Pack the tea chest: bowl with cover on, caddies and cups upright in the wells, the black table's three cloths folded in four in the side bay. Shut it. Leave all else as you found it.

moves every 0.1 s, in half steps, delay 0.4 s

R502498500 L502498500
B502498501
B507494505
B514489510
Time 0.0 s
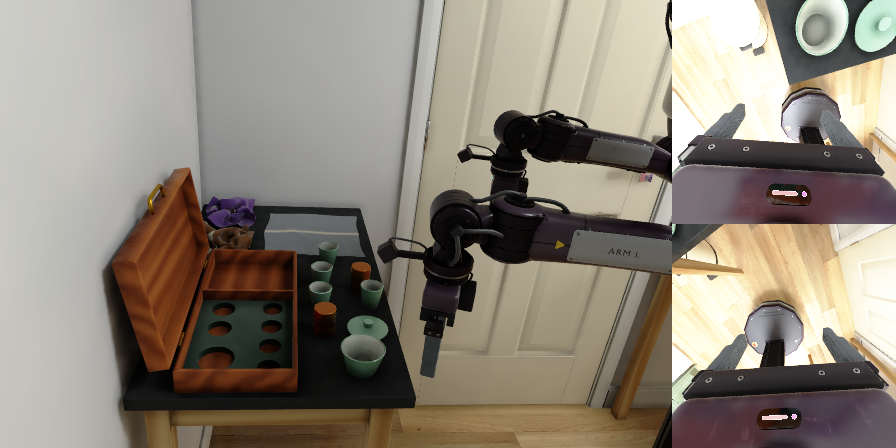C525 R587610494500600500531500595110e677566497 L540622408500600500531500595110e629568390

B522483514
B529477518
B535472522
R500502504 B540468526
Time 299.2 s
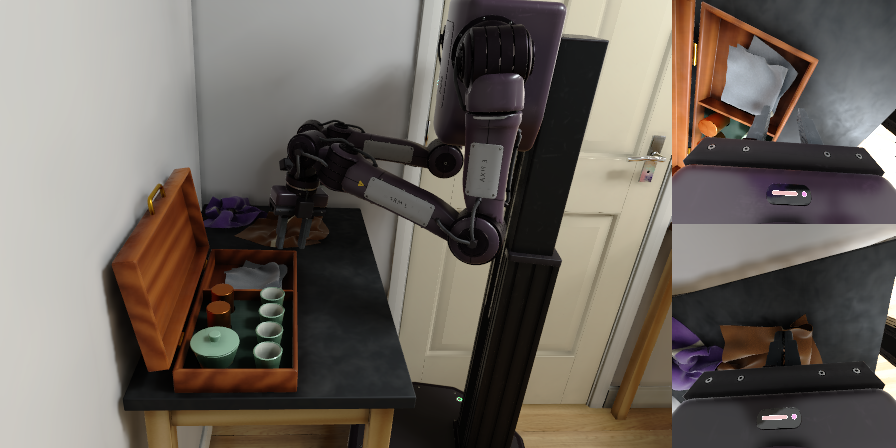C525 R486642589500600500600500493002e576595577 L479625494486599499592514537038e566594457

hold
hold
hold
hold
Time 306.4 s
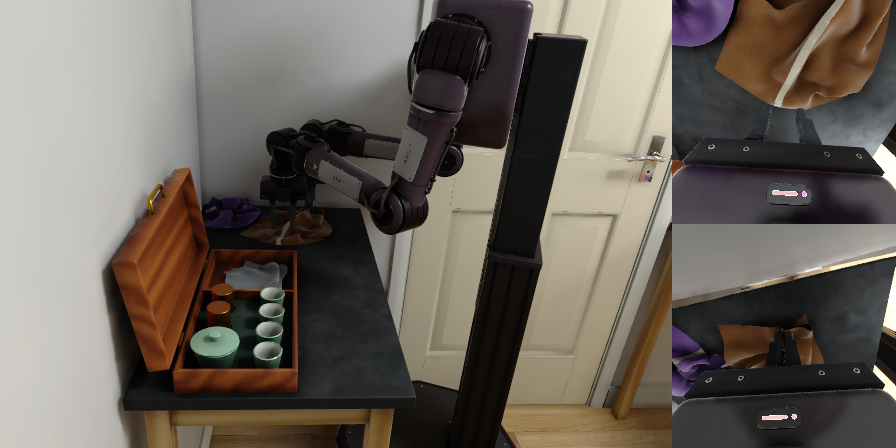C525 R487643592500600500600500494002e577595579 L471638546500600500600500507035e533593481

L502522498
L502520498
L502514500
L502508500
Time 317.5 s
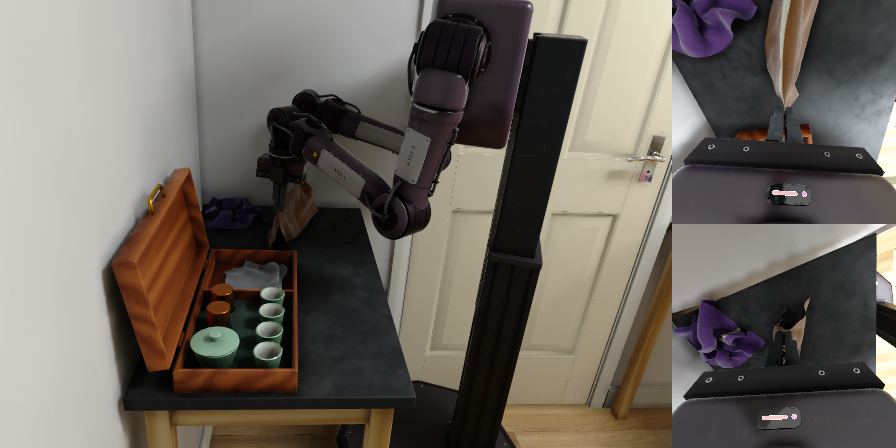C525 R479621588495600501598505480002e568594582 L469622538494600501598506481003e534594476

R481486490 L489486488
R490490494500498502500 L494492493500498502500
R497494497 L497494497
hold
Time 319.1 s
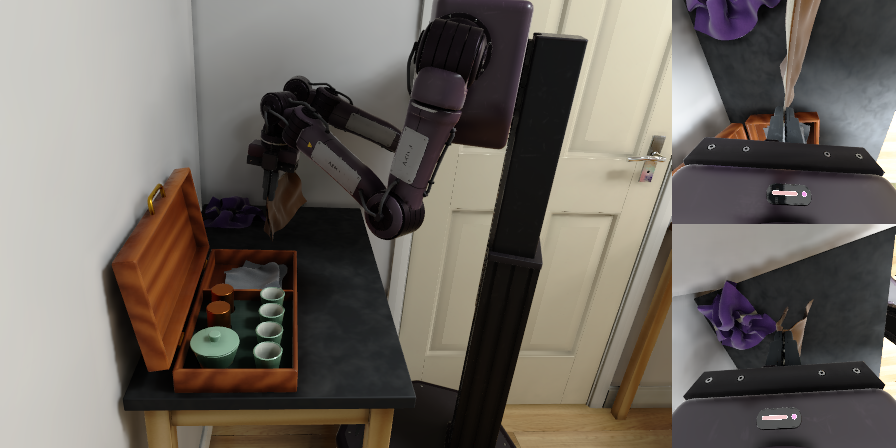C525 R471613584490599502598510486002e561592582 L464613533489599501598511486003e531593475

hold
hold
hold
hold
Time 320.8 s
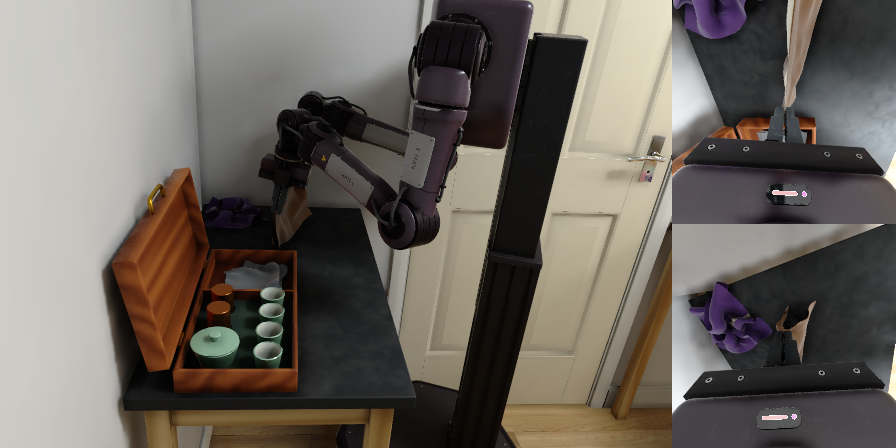C525 R477622583481598503597519486002e574595582 L469622532481598503597519485003e536594465

R526520496501500506500 L528518496499500506500
R526520496500500508500 L528520496499500506500
R526520496500500508500 L526520496501500506500
R526518496502500508500 L526520496501500506500
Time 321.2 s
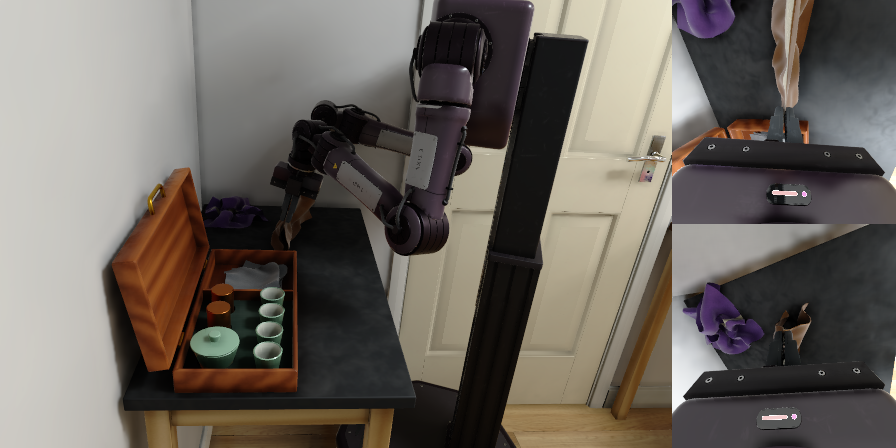C525 R482626582475597504596525486002e583595583 L475626531475597504596525486003e538593456

R528520496501500506500 L526518496502500508500
R526520496501500506500 L526520496502500508500
R523520495502500508500 L526522496501500506500
R526522496502500508500 L524520497501500506500
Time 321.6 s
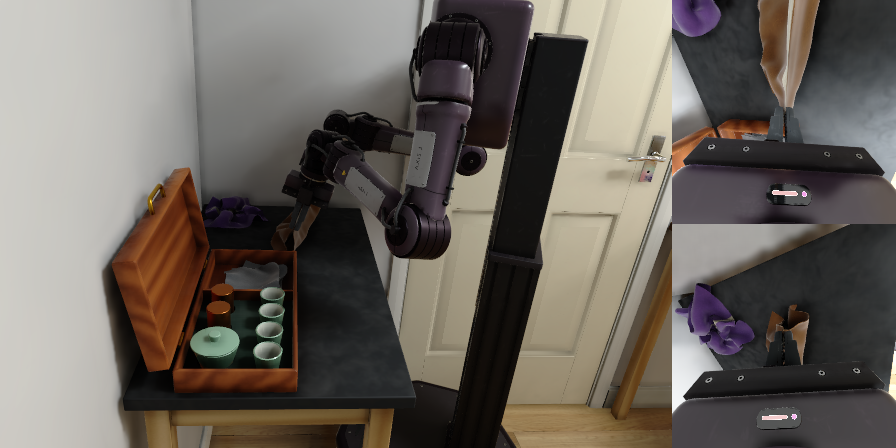C525 R487631581470595504594530486002e593594583 L480631530471596504594529486003e537591448

R526522496501500506500 L526520496501500506500
R526520496501500506500e531488511 L526520496501500506500
R526520496e531486511 L526522498501500506500
R526522496499500504500e528486508 L526522498
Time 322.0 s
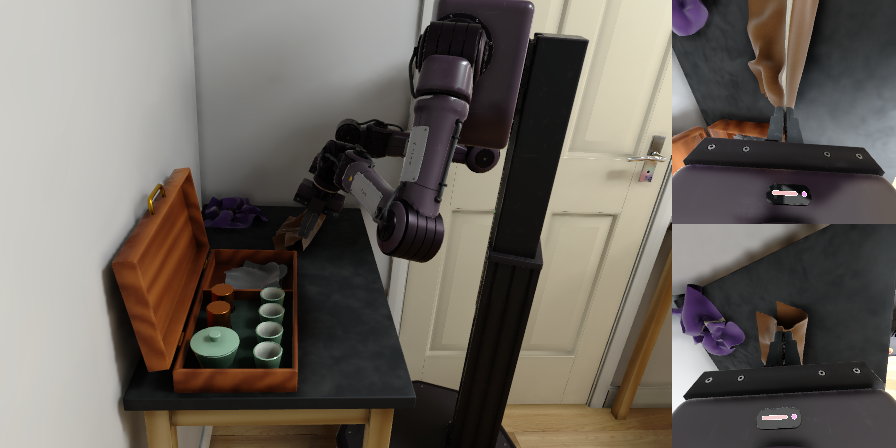C525 R492635581466594505593534486002e602592585 L485635530466594505593534486003e531587441

R524522497499500506500e528488506 L526522496501500504500
R524520497e526488504 L526518496
R522516497501500504500e520490506 L520516496499500504500
R516512498e513492505 L516514498
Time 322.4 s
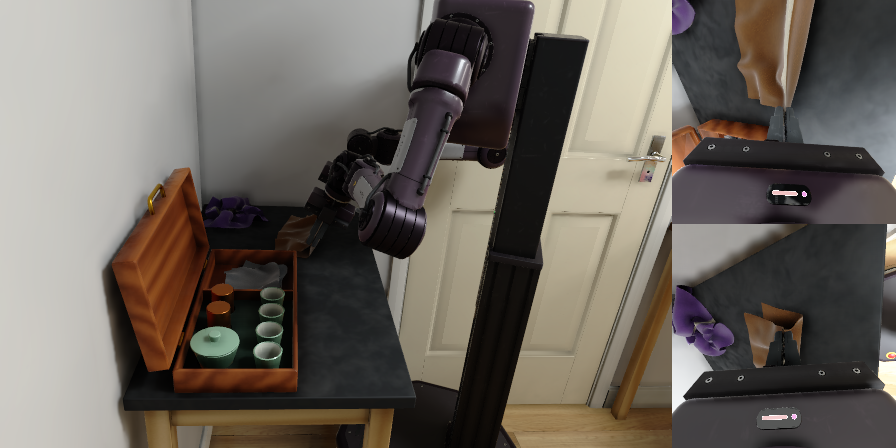C525 R498640580462592506591539487002e609589587 L491640529461592506591539487003e522582437

R510508498500500502500e507496503 L510508498
R506504499e502498502
L504500499
hold
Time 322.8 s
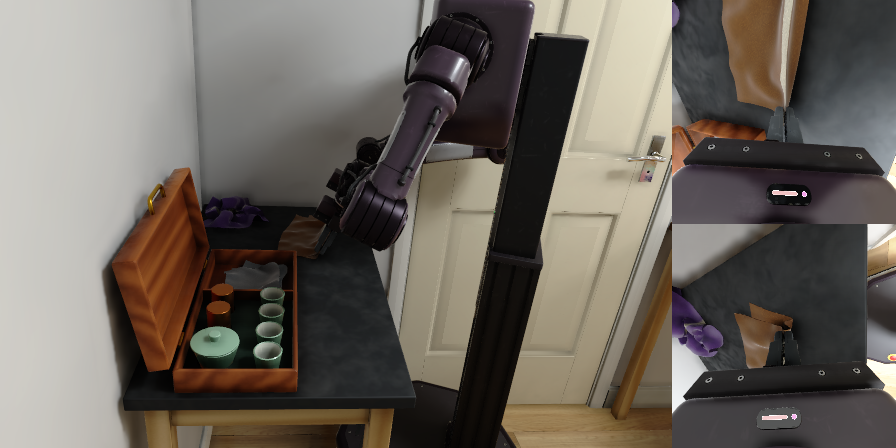C525 R503645579458591506590542487002e615586588 L496645528458591506590542487003e514579437

hold
R500500500500500500510 L502500500500500500509
hold
hold
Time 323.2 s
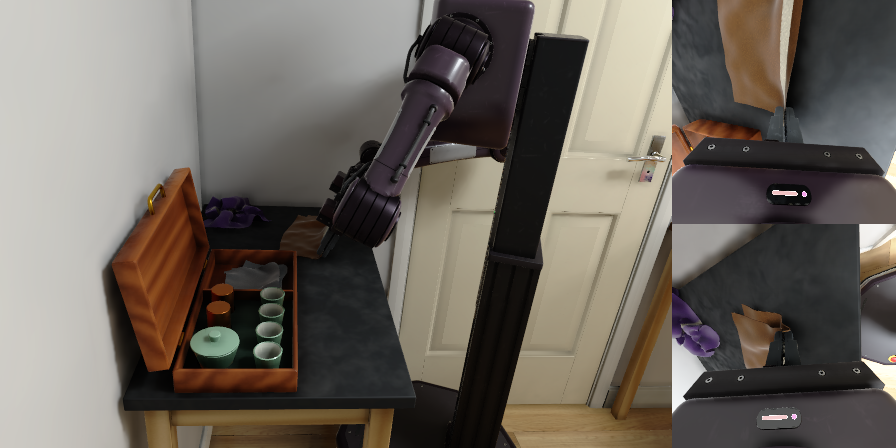C525 R504646579458590506589543487002e616586589 L497646528458591505590542487003e513578438

hold
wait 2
R502498500500500500506 L502498500500500500506
L500496500
R500496500500500500506 L500496500500502502506
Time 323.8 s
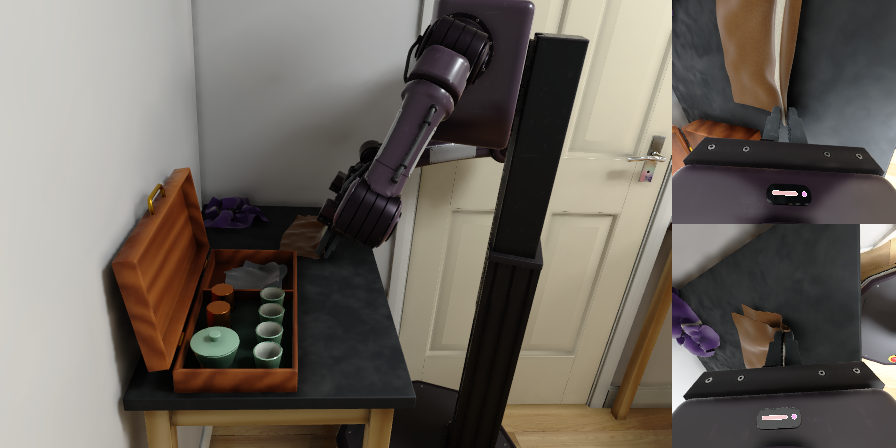C525 R504646579458590506589543487010e616586589 L497646528458591505590542487012e513578438

R498496498 L500496500
R498496498 L498496498500500500500
R498496500 L498496498
hold
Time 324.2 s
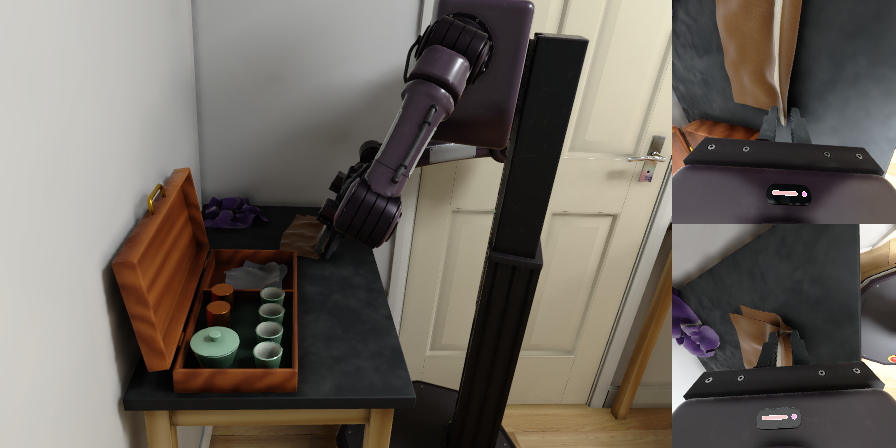C525 R504646579458590506589543487018e616586589 L497646528458591505590542487018e514578437

R500496500 L500498500
hold
L502498500
hold
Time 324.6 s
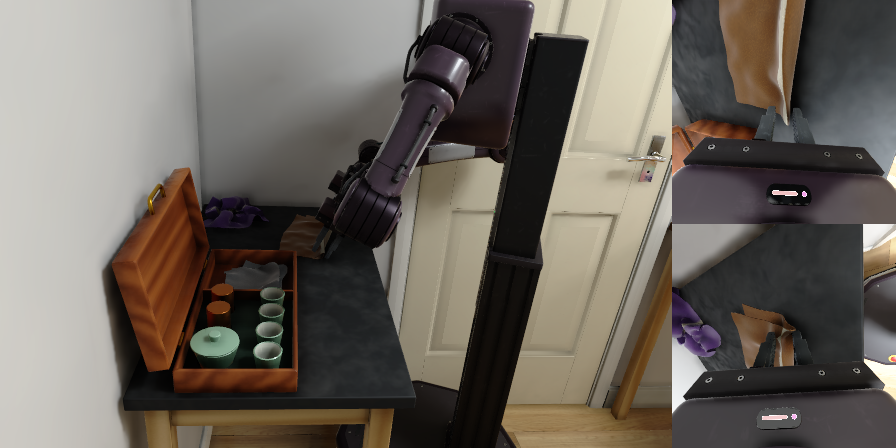C525 R503645579458591506590543487024e615586589 L496645528458591506590542486024e514578437

hold
R506494499 L504494499
R508486498500500500505 L508486498500500500505
R514474497 L512474499
R518466498500500500507 L515466501502498500509
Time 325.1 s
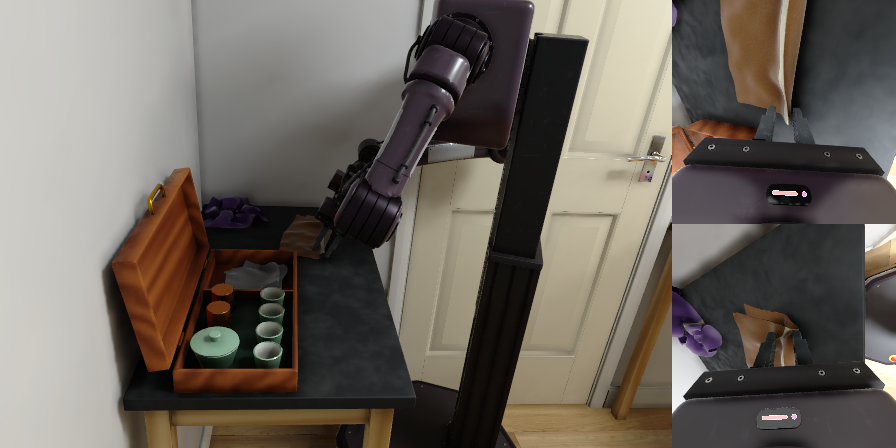C525 R503645579458590506590543487024e615586589 L496645528458591506590542486024e514578437

R516466500 L508468506503492497500
R513472503502500498500 L501476512505486495503
R509478504501500496500 L497482515508478492500
R505484505499500496500 L495488515512472491504
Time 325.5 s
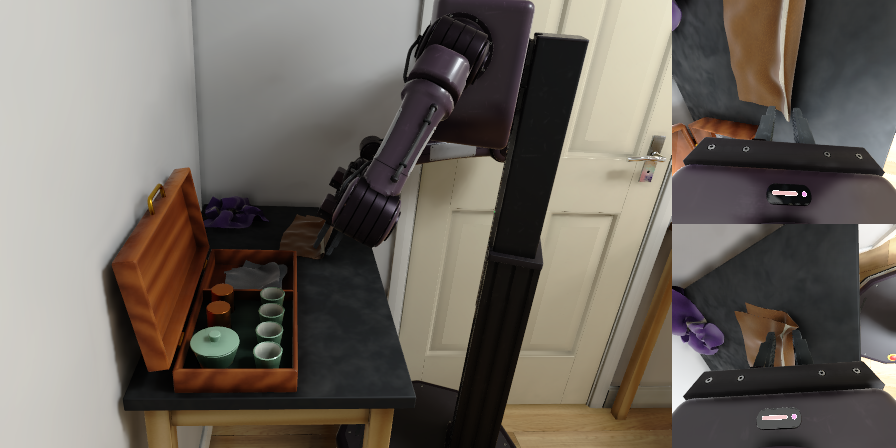C525 R504642579458590506589543487024e617585589 L497642528458591506590542486024e513577437

R505486505499500496500 L493492514512470489500
R507486505499500496500 L491492514512470489504
R507486505499500496503 L491492516512472489500
R506488507501500496500 L490492519512472491504
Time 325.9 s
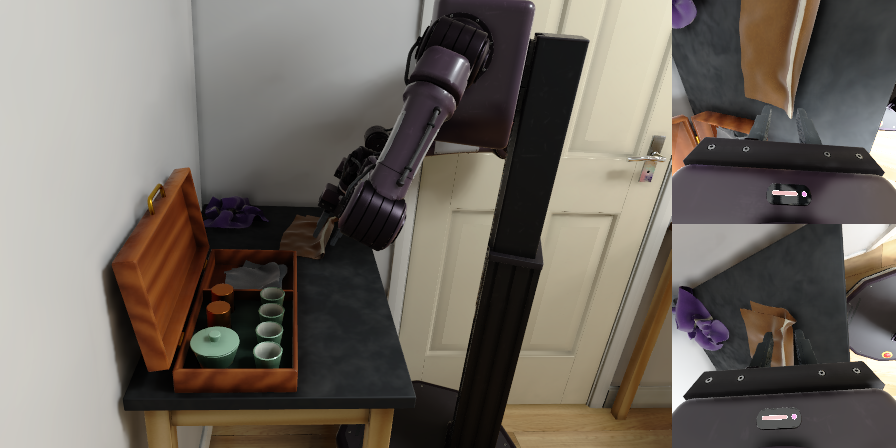C525 R507636579459591506590542487031e618584591 L497637530460592506592540495036e516580438

R504488507501502496500 L490494521512470489500
R504486507499502494500 L488494521512470489503
R503486505 L490496521510470492500
R503488505499500496500 L492496520510470492503
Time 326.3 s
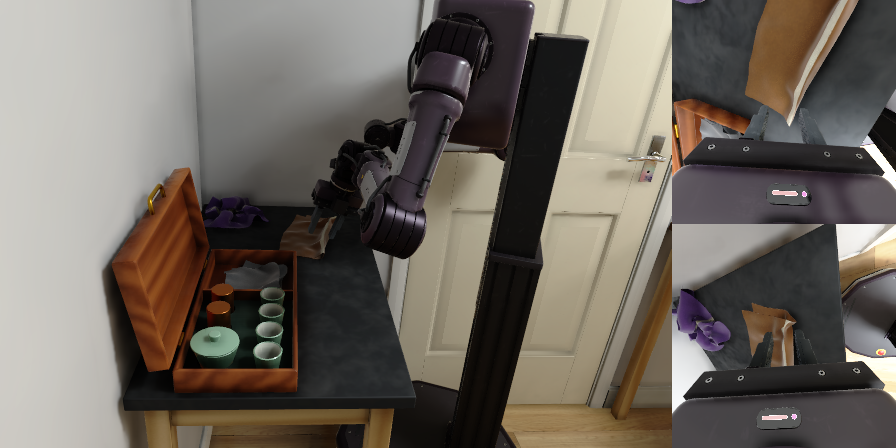C525 R508633580462592505591538487031e619584588 L495635534468595506593530522044e526586442

R501488506501498496500 L492498518508470492500
R501488506501500496500 L492498518505470493503
R501490506499500496500 L492500520505468493500
R501492506 L494500520505470493500
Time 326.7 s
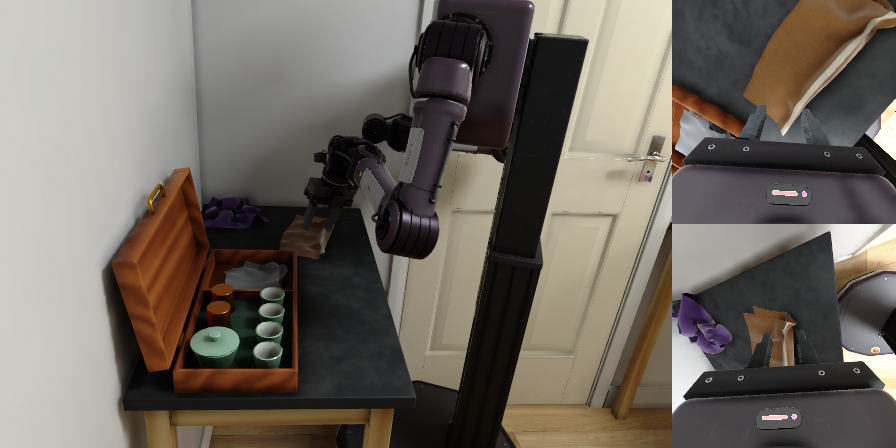C525 R509630582465594505593535486034e618585586 L493634538474596508587520545051e532590449

R500494502500500498500 L498500509503482495500
L500498502
hold
R502496500 L499500504502490498503
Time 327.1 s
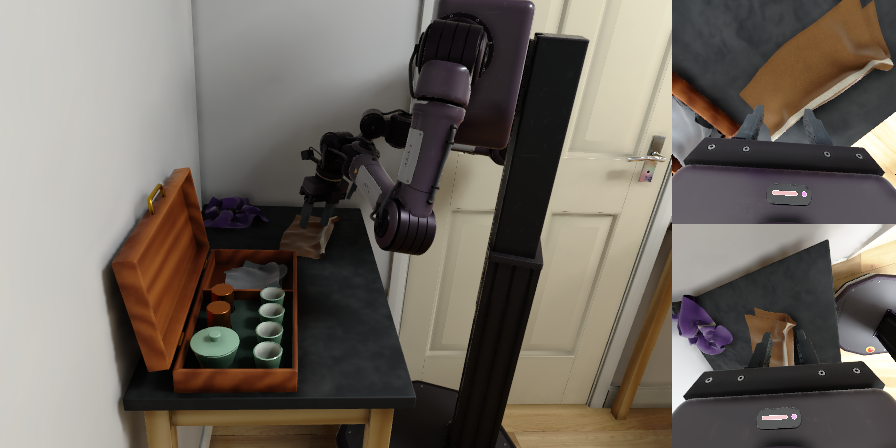C525 R509628584468595505594532486034e616586583 L490634543478597507575512565057e532592457

R501492504500500498500 L497502513503476493505
R499490506499500496500 L494502520505470493500
R499490506 L495502522505468493508
R499490506500500498500 L494502520504468491500
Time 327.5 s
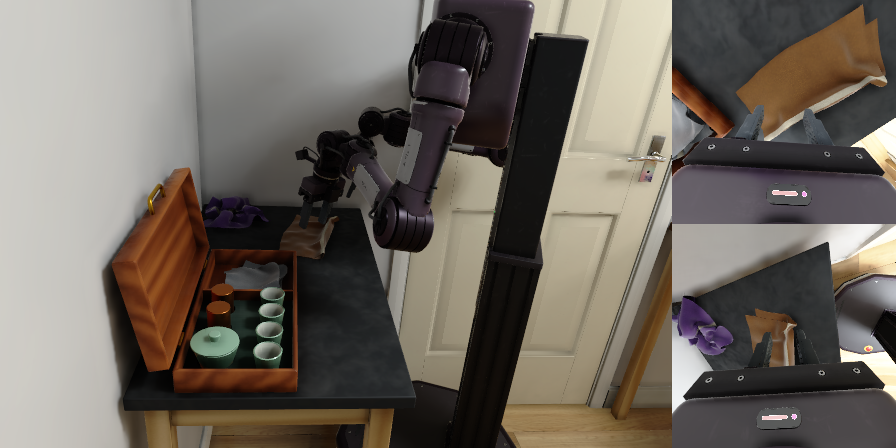C525 R509627584469595505594531486034e615587582 L490634544480598507570509571057e532593459

R499490506501500496503 L494502520504468491500
R499490506501500496500 L496502519505468493500
R501492506499500496500 L496502519505470493504
R499490504499500496500 L494502520505470493500
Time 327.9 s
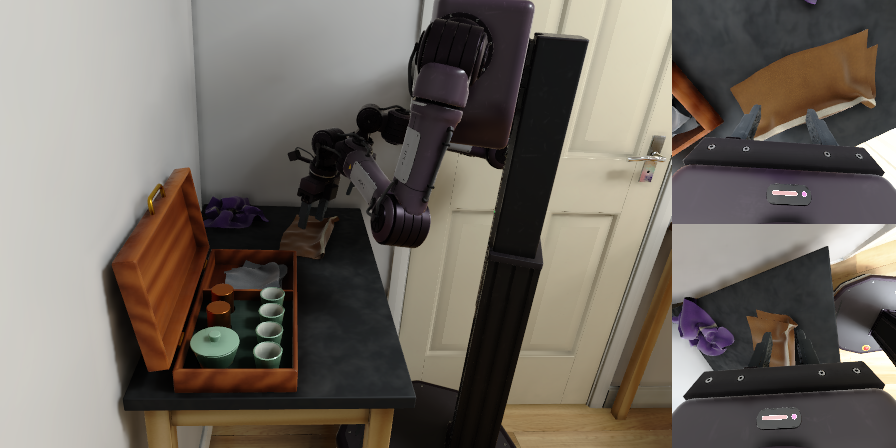C525 R508626585471596504595529486034e613588580 L489635548484599506554504584065e531593466

R499490504 L496502517505472493500
R501494504500500498500 L497502513503480495500
R500496502 L499500506502486498500
L500498502
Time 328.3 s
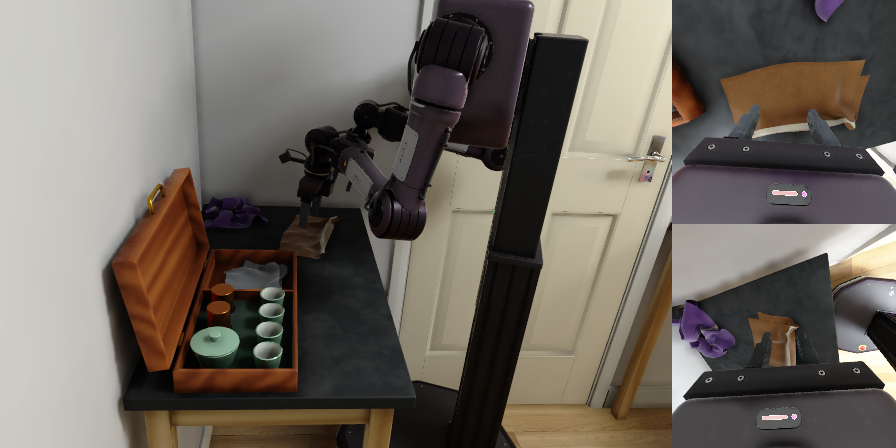C525 R508624587474596504595526486037e611589579 L487635553489599505532498595069e531593473

R502498498 L502498500502498500500
hold
hold
hold
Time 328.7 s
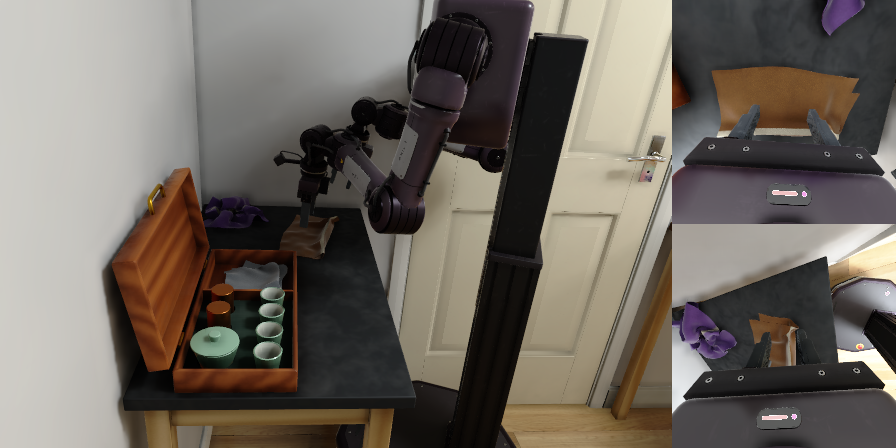C525 R508622588476597503596525486037e609590578 L486636556492600506515495599069e531593478

hold
hold
R500498498
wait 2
L502504500498500498500
R502498498 L502508502497500497500
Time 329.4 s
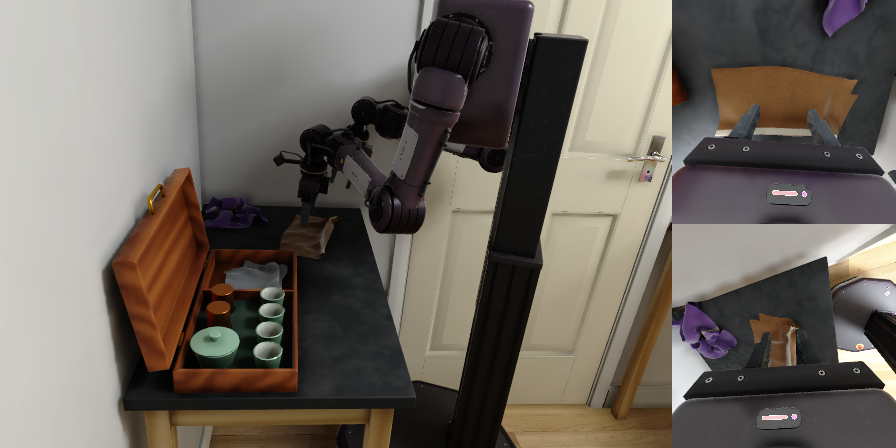C525 R508622588476597503596525486037e609590578 L486636556492599506514495599069e532593478

L504516501497500495500
L506522501494500493500
L509528502492500492500
L507530503494500493500
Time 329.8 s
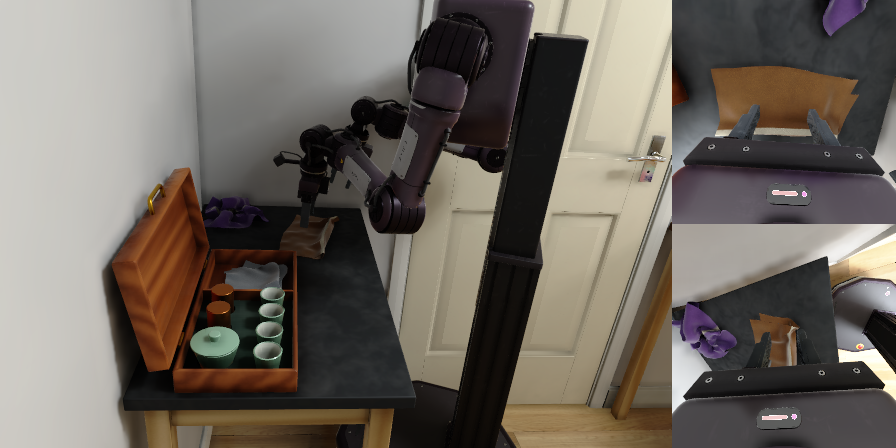C525 R507622588476597504596525486037e608590578 L486636556492600506514495599069e532593478

L505528503497500497500
L504524499
L502518500
L502512498
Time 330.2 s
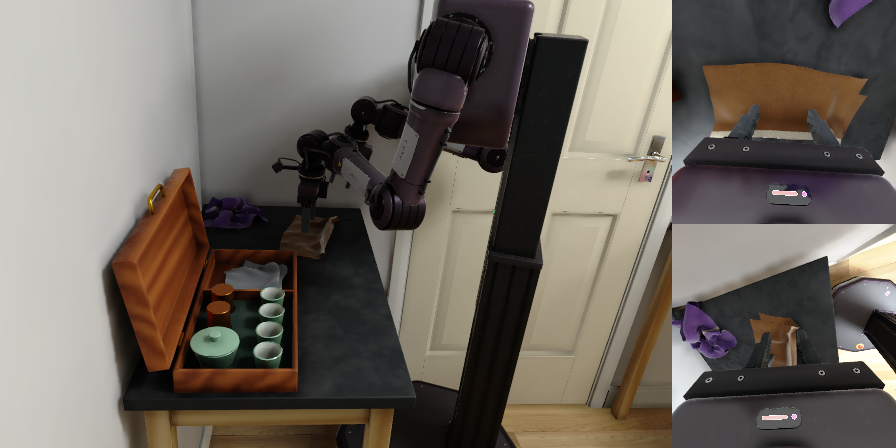C525 R507622588476597504596525486037e608590579 L487640557497600502514498599069e532593482

L500504498
hold
hold
hold
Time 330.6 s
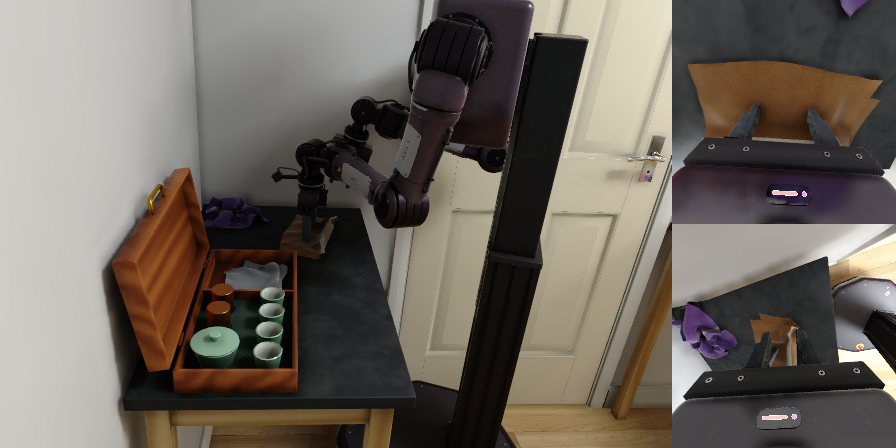C525 R507622588476597504596525486037e608590579 L488647558500600500514500599069e535593485

L502500498
L502502498
L502502498
L502502500
L502504498500500500494
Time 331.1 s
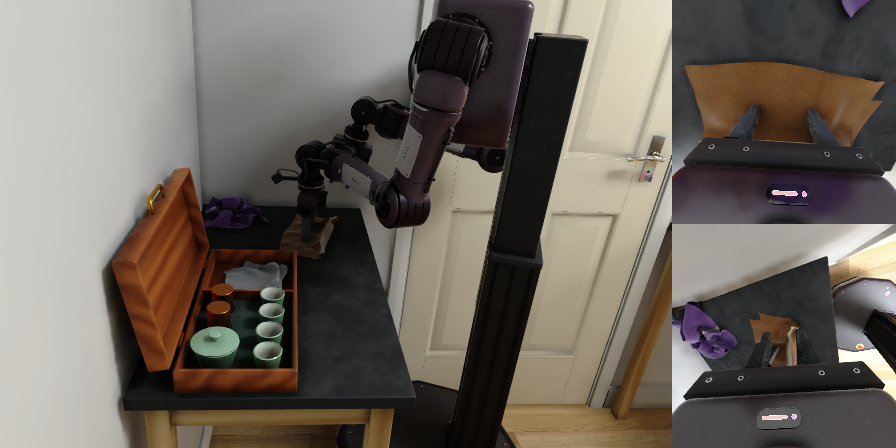C525 R507622588476597503596525486037e608590578 L488648558500600500514500599069e535593485

L502504498
hold
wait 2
L502506498
L502506498500500500492
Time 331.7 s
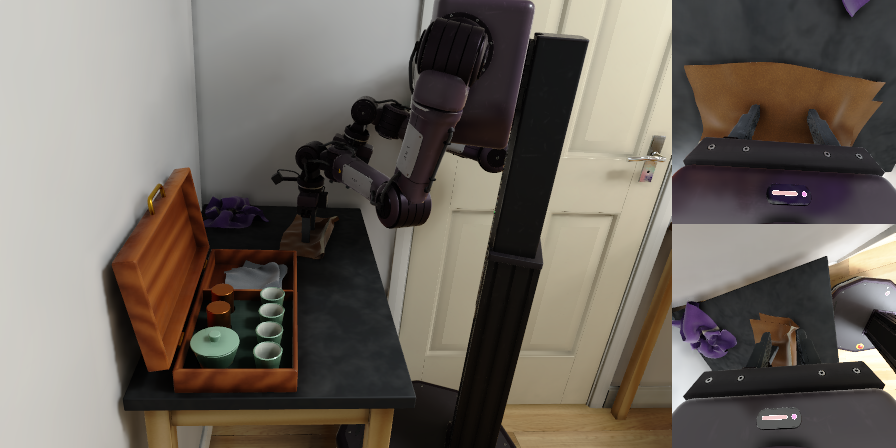C525 R507622588476597504596525486037e608590578 L488648558500600500514500599069e536593485

L502504498
hold
hold
L502504498500500498492
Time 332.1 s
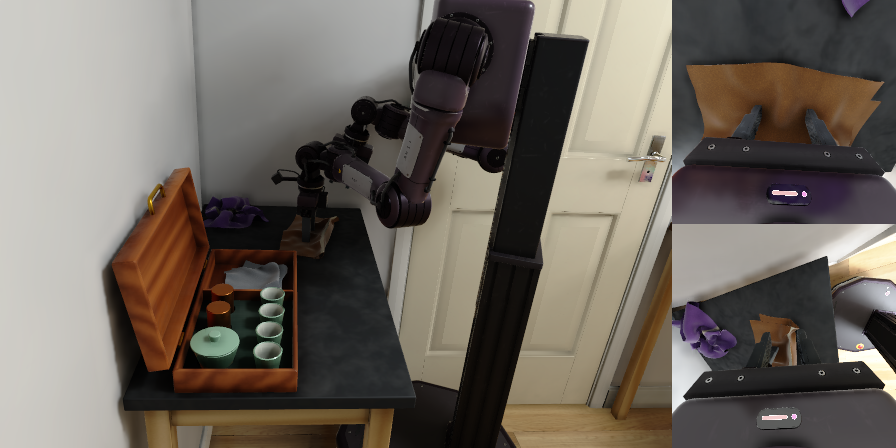C525 R507622588476597504596525486037e608590578 L488648558500600500514500599057e536593486

hold
hold
hold
L501504496500500500493
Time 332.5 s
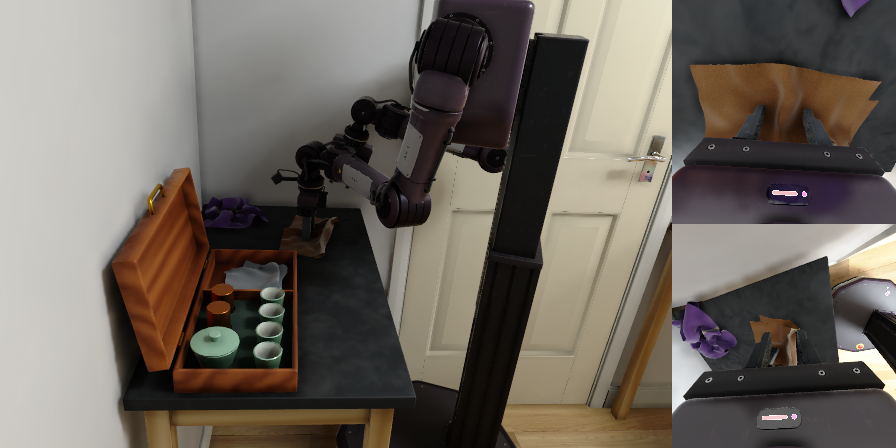C525 R507622588476597503596525486037e608590578 L488648558500600500514500599049e536593486

hold
hold
L502506498
L502506498500500500492
hold
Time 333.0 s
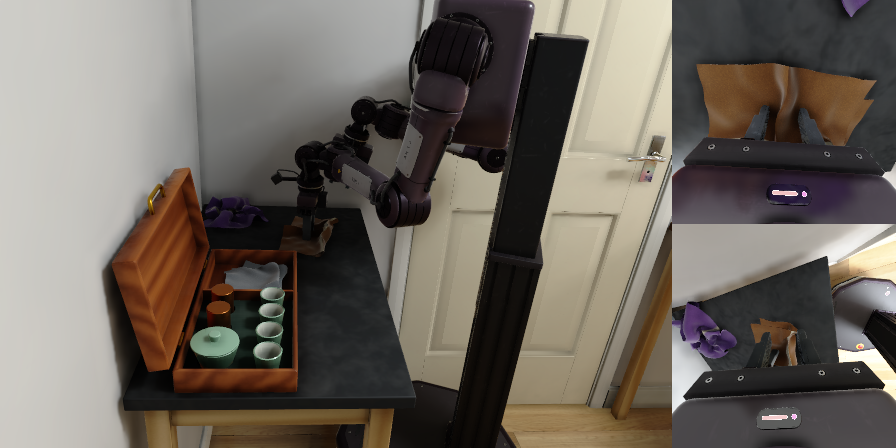C525 R507622588476597503596525486037e608590578 L488648558500600500514500599041e536593486

L503504495
hold
L502504498500500500493
hold
hold
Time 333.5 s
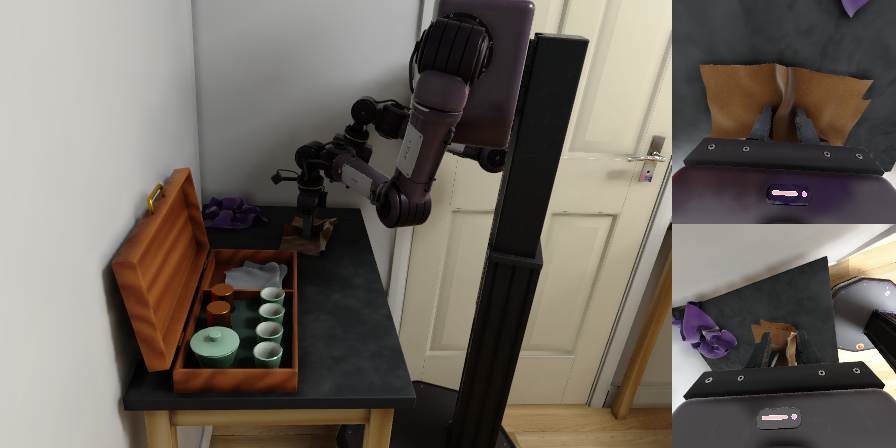C525 R507622588476597504596525486037e608590578 L488648558500600500514500599034e536593486

L502506498
L502506498500500500492
hold
hold
L501504496
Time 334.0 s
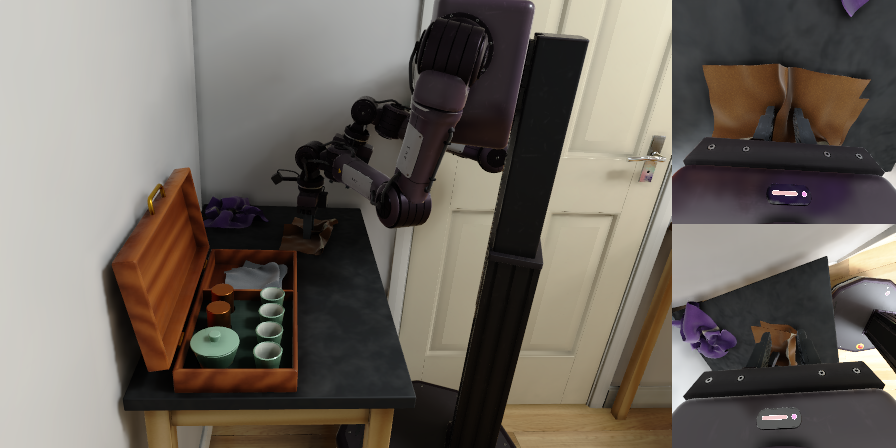C525 R507622588476597503596525486037e608590578 L488648558500600500514500599027e536593486

L501504496500500500492
hold
L503506497
hold
L503506497500500498494
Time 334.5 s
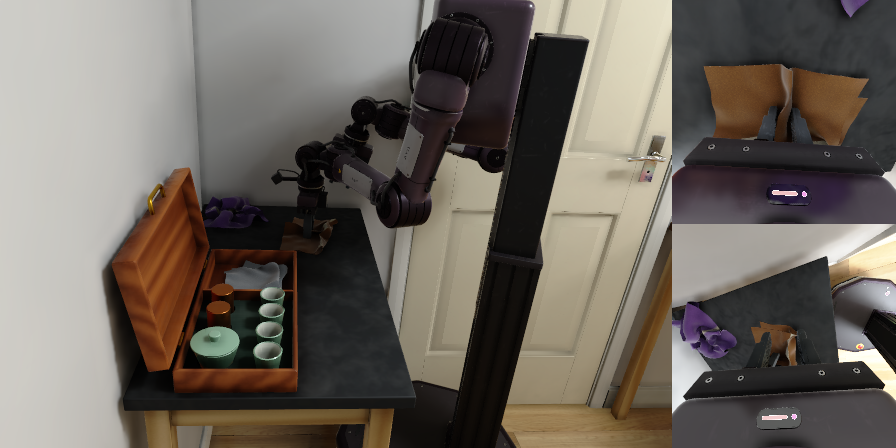C525 R507622588476597504596525486037e608590578 L488648558500600500514500599020e536593486

R502500498 L502506498500500498494
L501506496
hold
hold
hold
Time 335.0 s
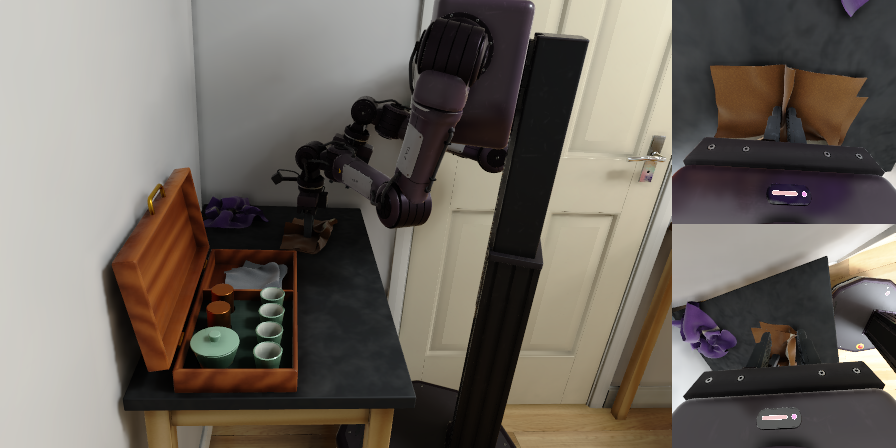C525 R507622588476597504596525486037e608590578 L488648558500600500514500599009e536593486

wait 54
L502498498500500500497
L501494496498500502500
L499486496
L499474496500500502505
L499468496500500502500
L499466496498500502505
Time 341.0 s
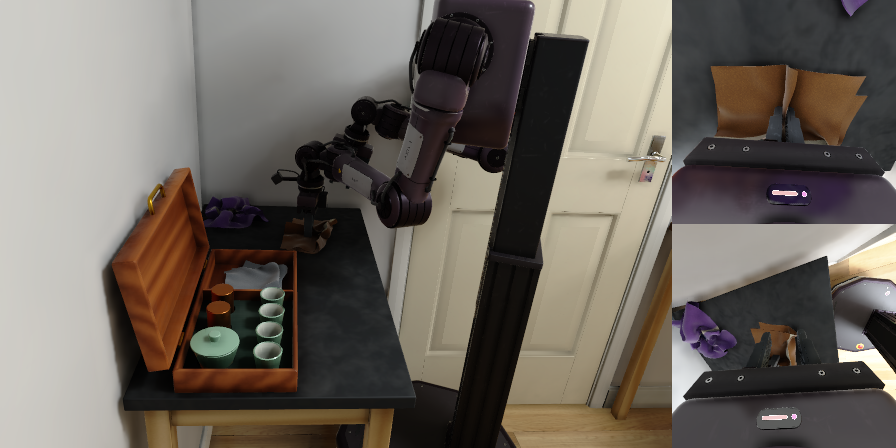C525 R507622588476597503596525486037e608590579 L488648558500600500514500599004e536593486

L497464495498500502500
L494464493500500502500
L492466492501500504500
L492468492504498507500
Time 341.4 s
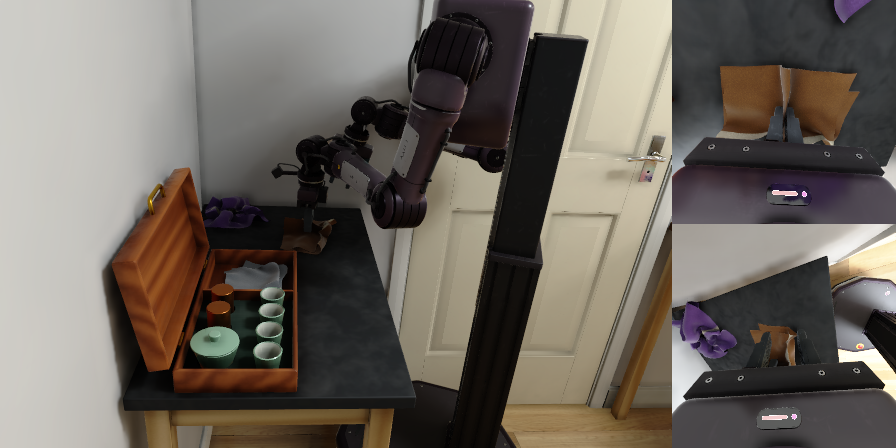C525 R507622588476597503596525486037e609590579 L487643557498600500514500599003e533593483

L490468490506496507500
L487468489506496507500
L487468489504496507500
L487468489504498507500
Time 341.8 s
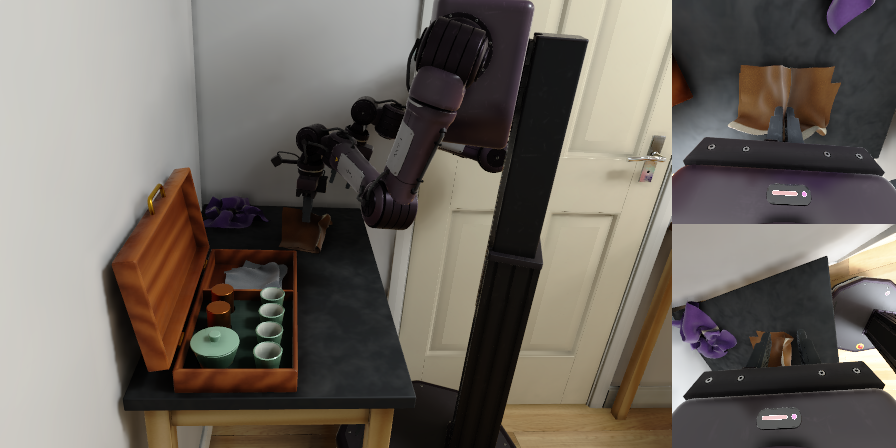C525 R507622588476597503596525486037e609590579 L486636556496600500514501599004e528592481

L487470487503498505500
L485470487505496505500
L484472485506496507500
L484474483504496507500
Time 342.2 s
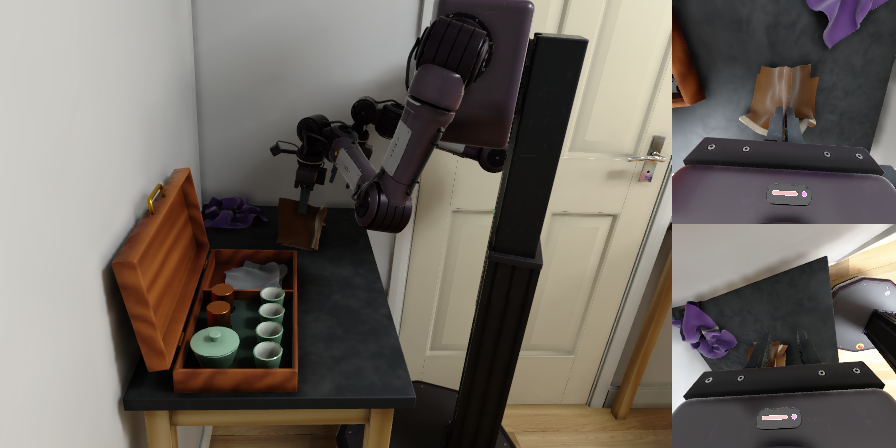C525 R507622588476597503596525486037e609590579 L483629554490599503511498599004e524592476

L483476481503496503500
L483476479502494502500
L483480477502494502500
L481480478502494502500
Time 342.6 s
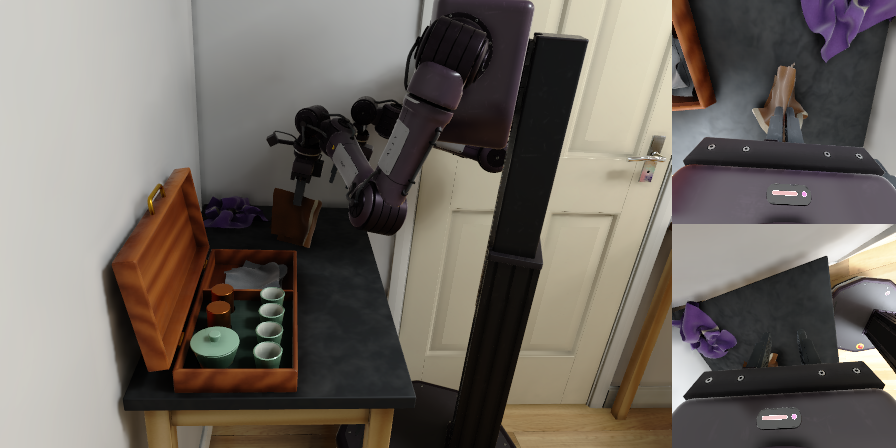C525 R507622588476597503596525486037e609590579 L480623552485599506509495599004e522591473

L483482477500494500500
L482482475500494502500
L480482476502494502500
L480482476502494502500
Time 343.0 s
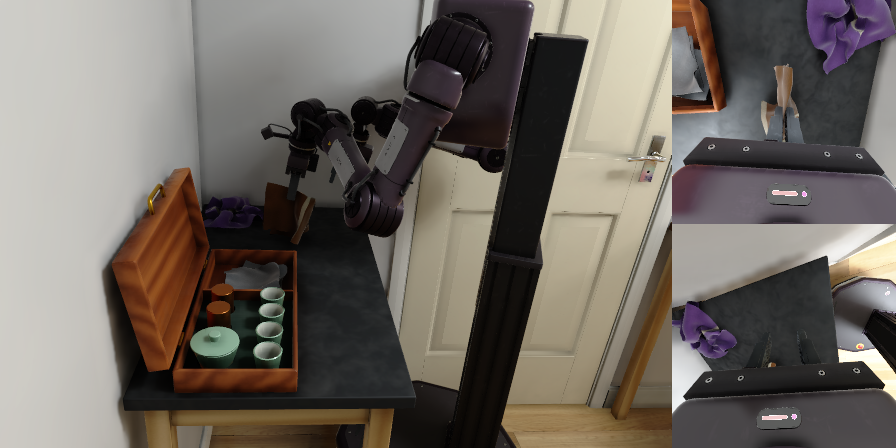C525 R507622588476597503596525486037e609590579 L475618547483598508506493600004e519590469

L482482475
L483482477500496502500
L483484479502494502500
L483486481502494502500
